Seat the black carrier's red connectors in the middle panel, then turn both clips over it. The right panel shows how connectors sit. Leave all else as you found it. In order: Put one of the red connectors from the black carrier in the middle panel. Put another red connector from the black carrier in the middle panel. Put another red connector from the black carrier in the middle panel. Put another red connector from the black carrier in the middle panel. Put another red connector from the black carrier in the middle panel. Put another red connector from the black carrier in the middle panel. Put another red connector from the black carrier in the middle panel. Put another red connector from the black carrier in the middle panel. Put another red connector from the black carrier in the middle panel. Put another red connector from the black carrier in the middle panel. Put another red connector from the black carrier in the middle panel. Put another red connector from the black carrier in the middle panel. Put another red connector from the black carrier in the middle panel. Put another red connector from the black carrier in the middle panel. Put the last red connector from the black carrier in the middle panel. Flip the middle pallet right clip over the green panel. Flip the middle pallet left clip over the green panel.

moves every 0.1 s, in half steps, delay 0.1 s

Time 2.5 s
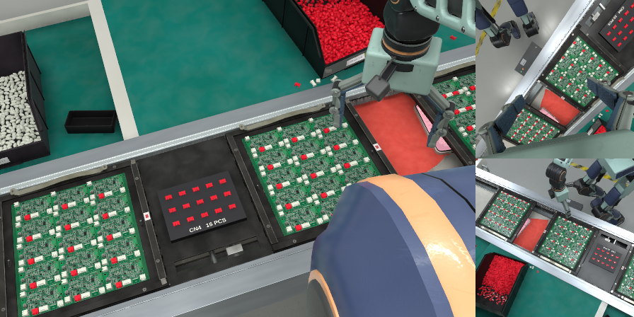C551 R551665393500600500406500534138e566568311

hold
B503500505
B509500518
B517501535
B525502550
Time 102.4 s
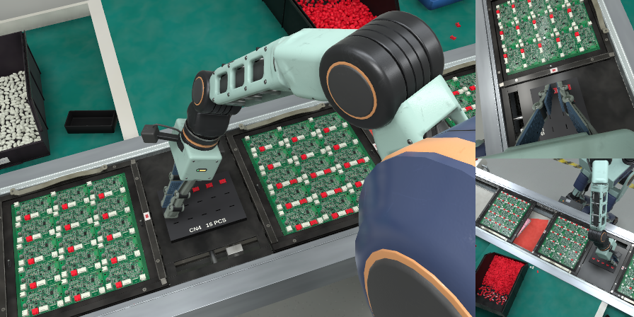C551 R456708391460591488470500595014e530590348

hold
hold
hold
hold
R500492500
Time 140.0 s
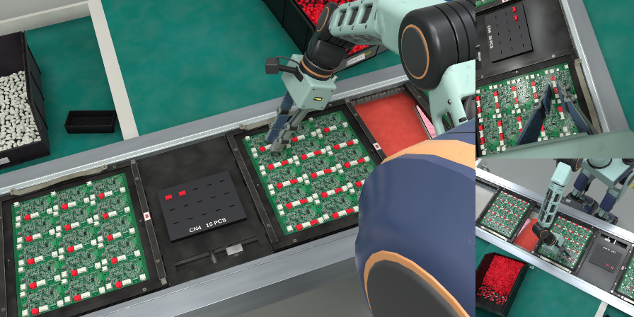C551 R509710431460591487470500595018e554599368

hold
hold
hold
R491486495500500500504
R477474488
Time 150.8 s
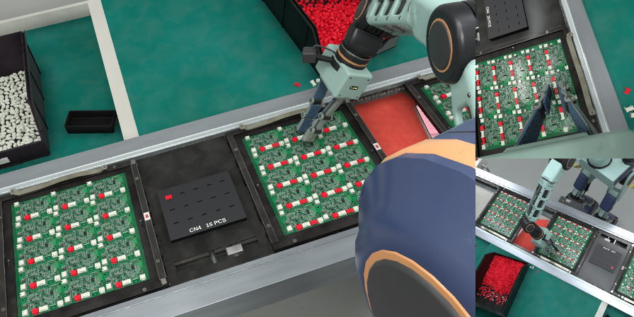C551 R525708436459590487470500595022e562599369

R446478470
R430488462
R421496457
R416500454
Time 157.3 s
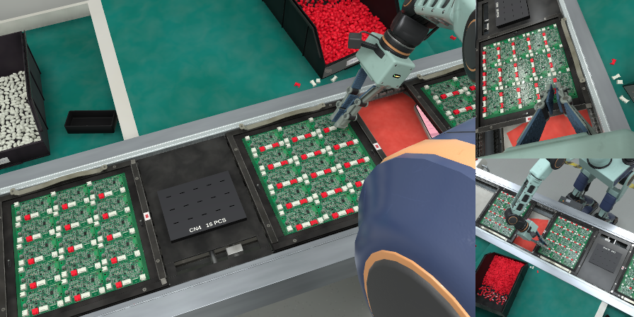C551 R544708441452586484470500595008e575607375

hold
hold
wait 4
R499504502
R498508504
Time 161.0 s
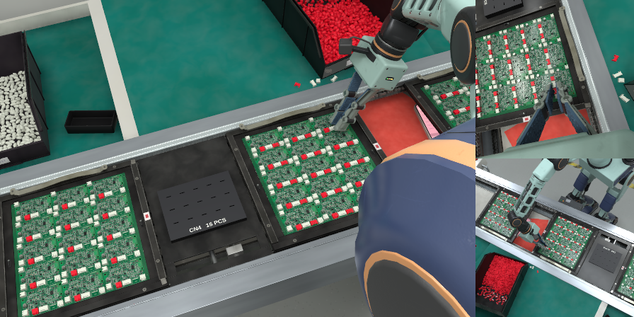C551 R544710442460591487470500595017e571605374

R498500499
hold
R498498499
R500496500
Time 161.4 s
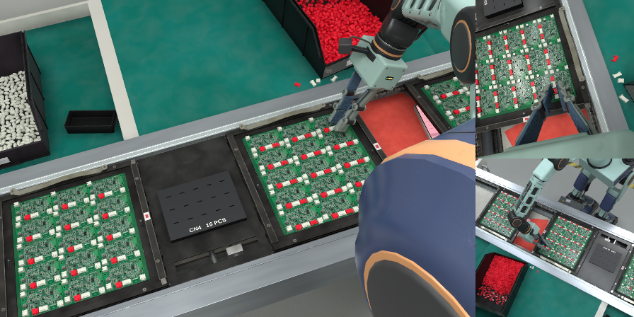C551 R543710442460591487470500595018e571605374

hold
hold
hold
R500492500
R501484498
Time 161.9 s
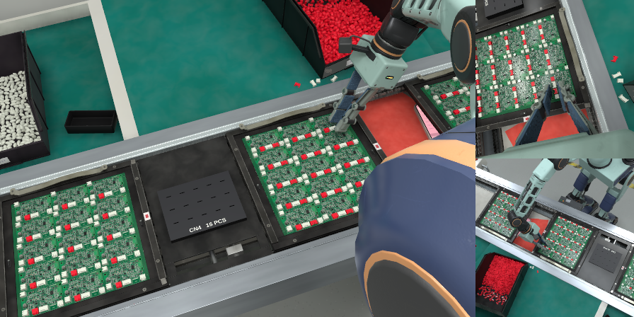C551 R544710442460591487470500595018e571605374

R507482492500500504500
R514484483498500508482
R526488464495500513500
R539490446494500519500
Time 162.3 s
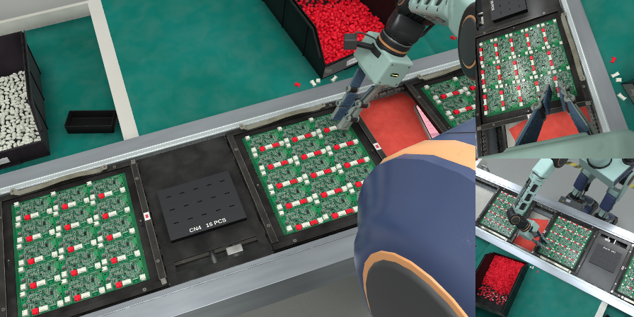C551 R545706439456589486470500595013e575601371

R550492434491500525500
R556496426490500526500e562486486
R551502432491500525500e556496489
R543506442492500523500e551504494
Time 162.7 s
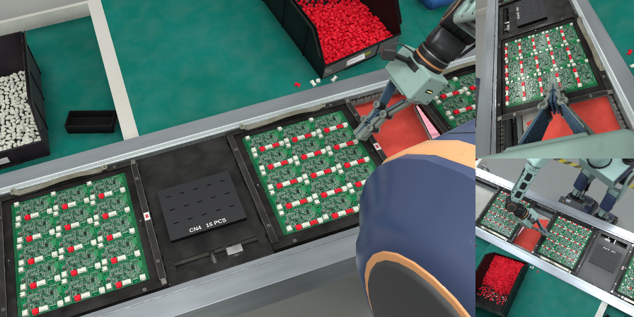C551 R556705425441579482470500596000e588597368

R532508458493498517500
R520510472494498511500
R510510485
R507510492
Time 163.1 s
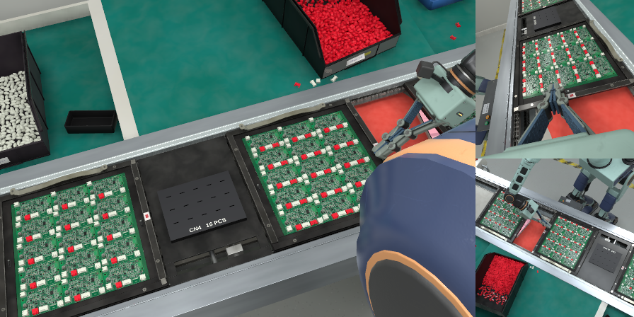C551 R562707416433571479470500595000e594599367

hold
hold
R500500500500500500500
hold
hold
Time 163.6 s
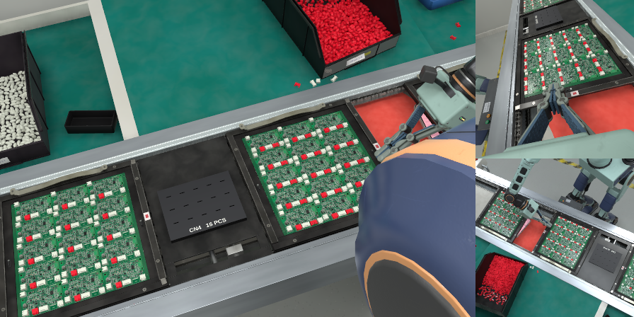C551 R563708416433571479470500595000e594599368

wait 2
R496504511
R495508522500502500500
R494510519
R496510511
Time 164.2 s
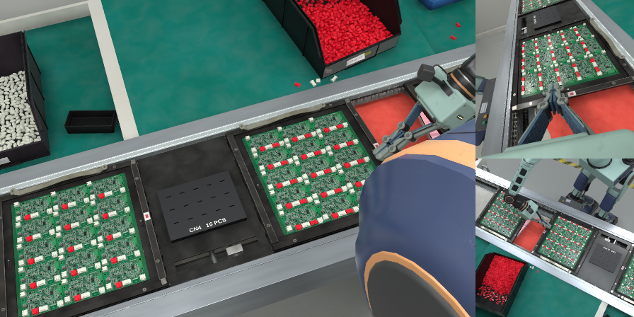C551 R562709419433571479471500596000e594602369

R498508508
R498506504
R497504501
R496502500
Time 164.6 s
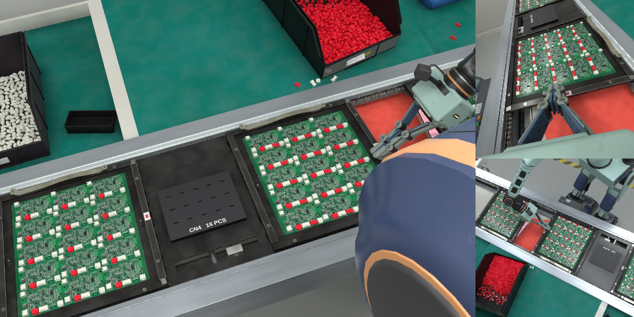C551 R561710420433571479471500596000e594603370

R493502501
R491502500
R488500500
R488500500
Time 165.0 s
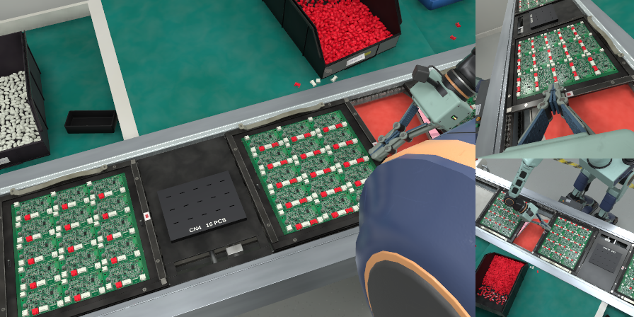C551 R560711419433571479471500596000e593602370

R489500503
R493500505
R494500506
R496500507
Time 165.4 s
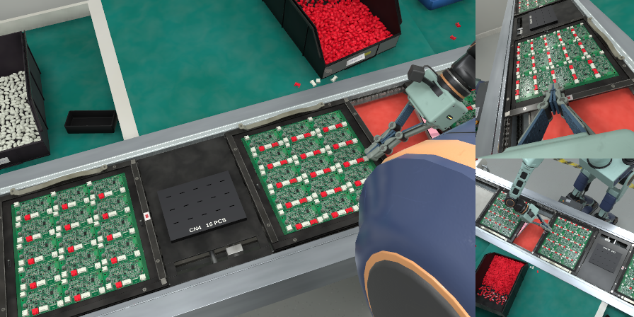C551 R558711420433571479471500596000e592603370

R496500507
hold
hold
R499500502
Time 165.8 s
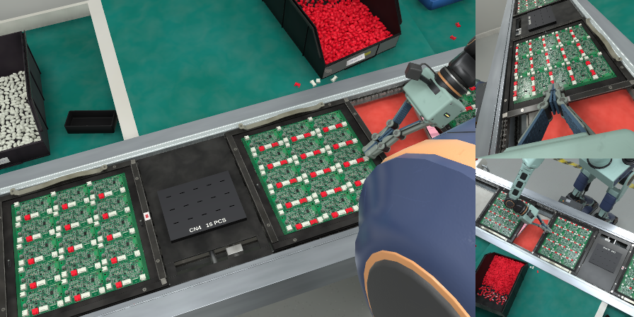C551 R558711421433571479471500596000e592603371

hold
hold
R502494496
R502488492
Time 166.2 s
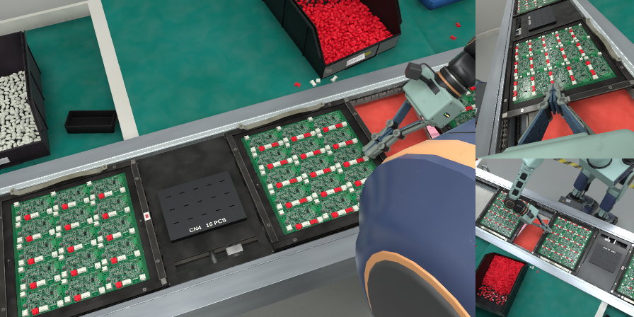C551 R558711421433571479471500596000e592603371

R494482490
R481480489
R459480482
R442486473
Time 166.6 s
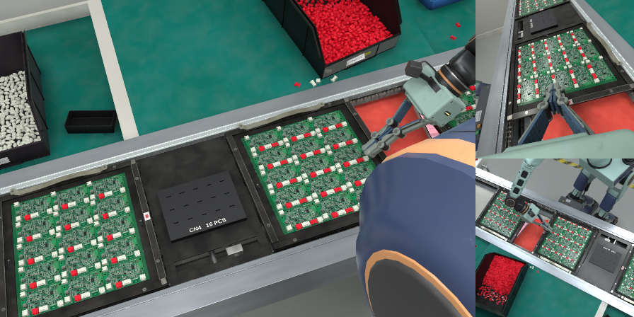C551 R555707419433571480471500596000e590598368

R425492466
R419498465
R415500463
R413498464
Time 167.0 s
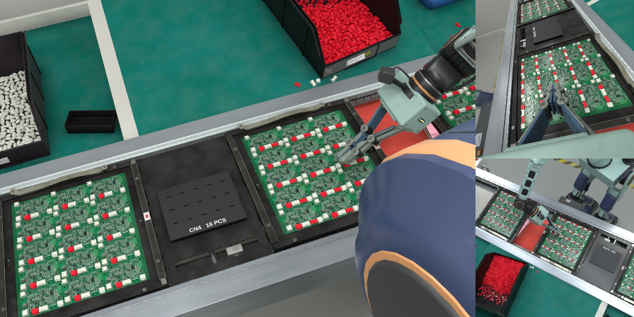C551 R539705412433571480471500596000e583592365

R414498462
R412498461
R415500463
R417500464
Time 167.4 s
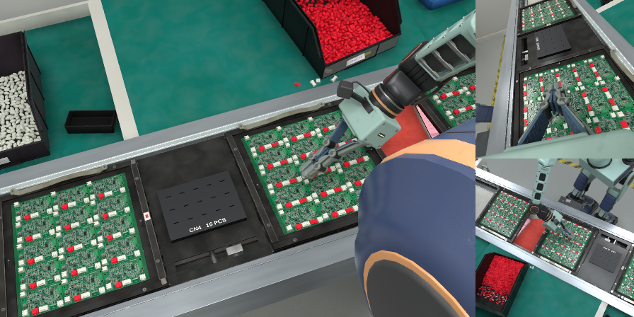C551 R519705404433571480471500596000e576588362

R426502469
R439504474
R456508481
R468508487
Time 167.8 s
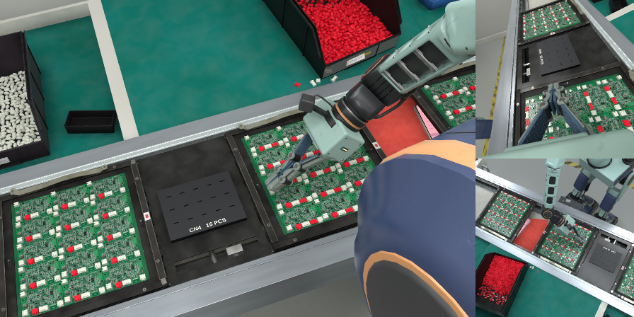C551 R504706398433571479471500596000e570587361

R483510493
R493508496
R498506499
hold
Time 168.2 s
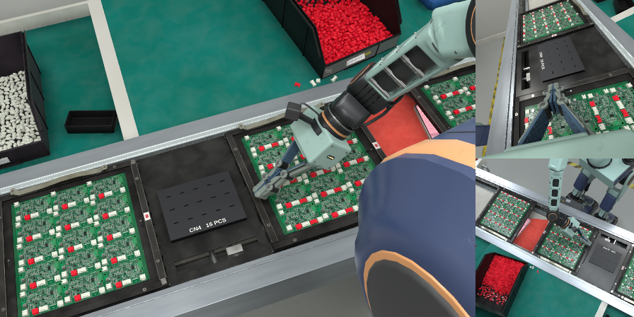C551 R501708397433571479471500596000e569588362

R500500500
hold
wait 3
R495504509
R492506519500498500500
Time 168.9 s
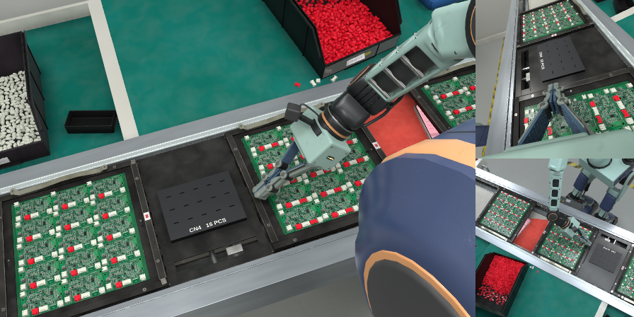C551 R501708397432571480471500596000e569589363

R493508517
R498508512
R498508508
R498508504
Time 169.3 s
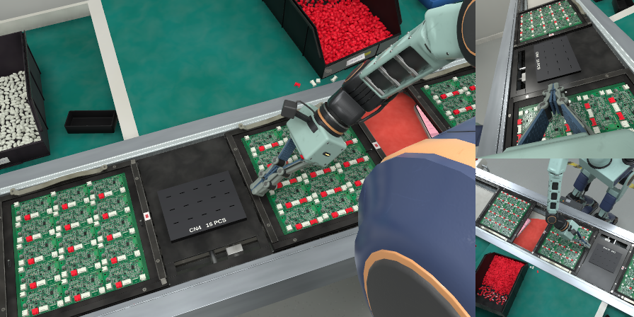C551 R500710400433571479470500595000e568592365

R502504501
R505502503
R507502504
R509502505
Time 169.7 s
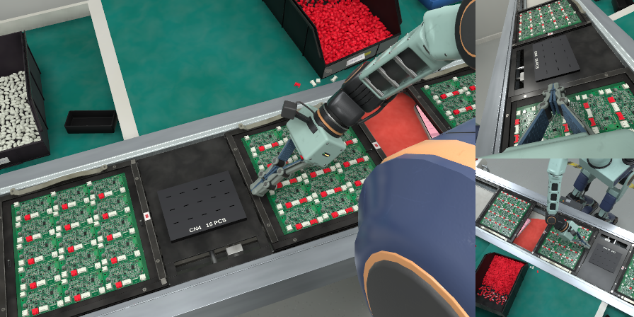C551 R500710400433571479470500595000e568592365

R511502506
R510502508
R509502509
R506500510
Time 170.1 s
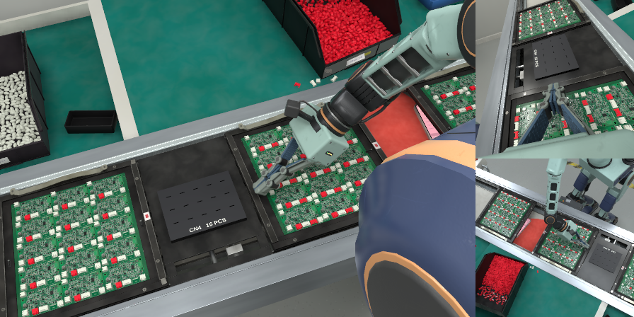C551 R502711401433571479470500595000e569592366

R502500508
R499500506
R497500505
hold
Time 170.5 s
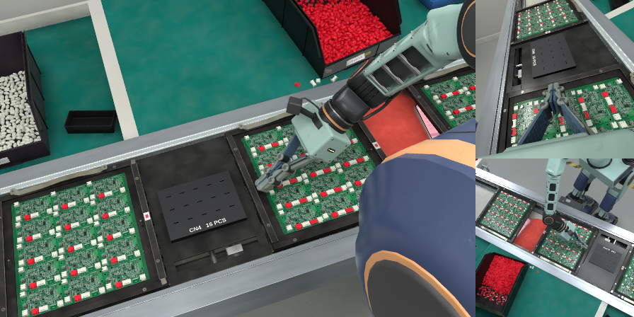C551 R502711403433571479470500595000e569593366

R498500504
hold
hold
R499494497
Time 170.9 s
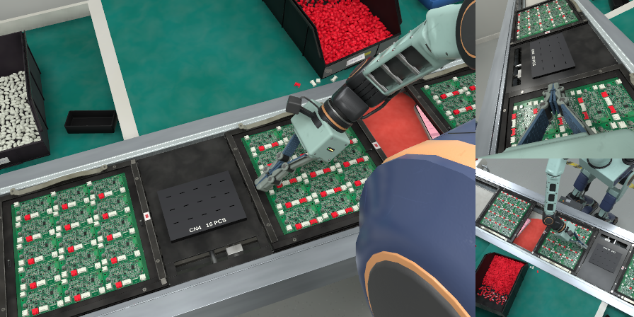C551 R502711403433571479470500595000e569593366

R501486494
R507480492502500496500
R512478495502500492540
R525468496504500484540
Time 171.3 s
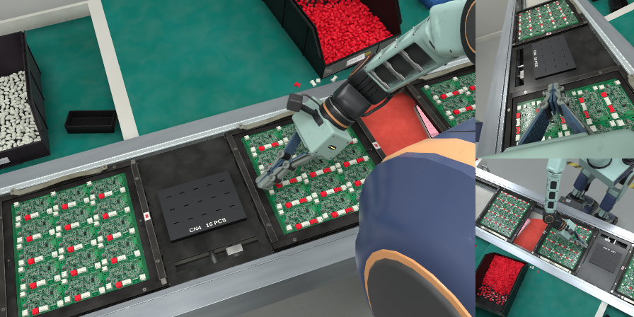C551 R503707402435573480470500595000e568589363

R541456495509500475540
R560452490510500469540
R577456488510500465540
R587466486511498463540
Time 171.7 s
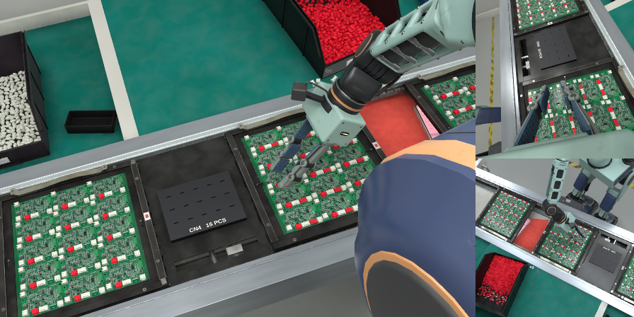C551 R516697400451586486471499596045e565576349

R589474487511498463540
R584484489509500466540
R569490490506500472540
R552494492505500478540
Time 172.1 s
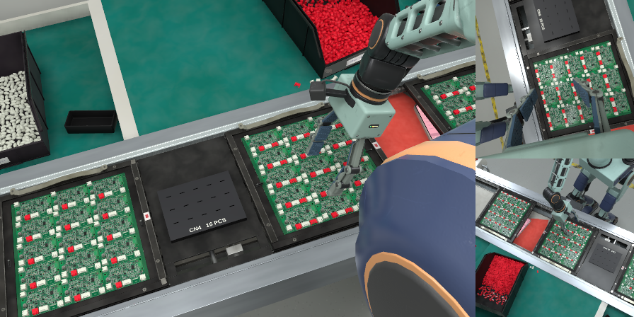C551 R533693397473596492471499596102e563569337

R535498494504498484536
R520500497
R508500498500500496500
R503500499
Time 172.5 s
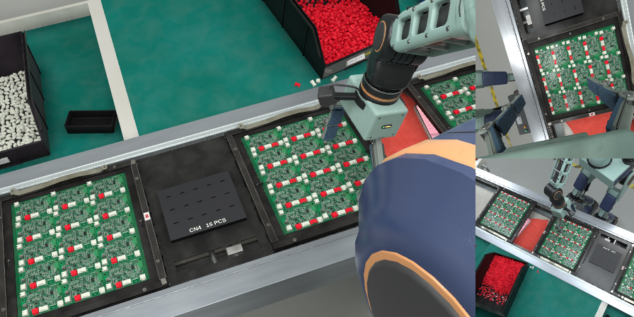C551 R538692396480598494470500595138e563567334

hold
hold
hold
hold
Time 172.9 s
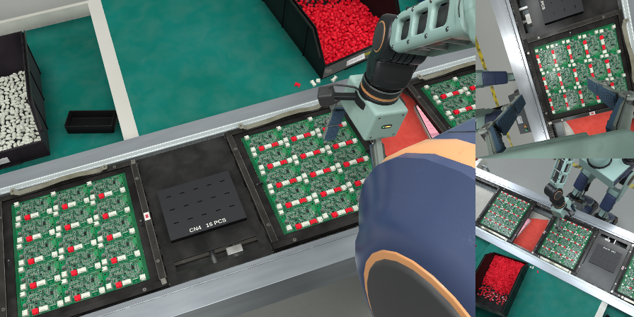C551 R538692396481598494470500595138e563567334

hold
hold
hold
hold
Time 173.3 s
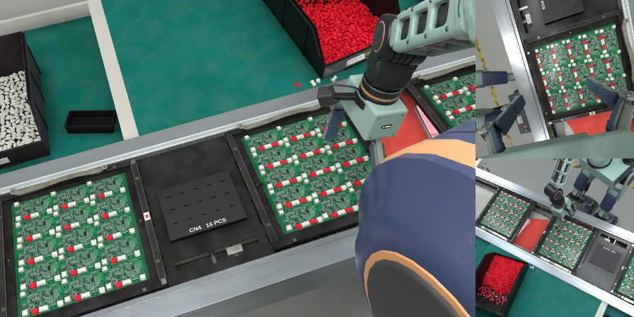C551 R538692396481598494470500595138e563567334

done
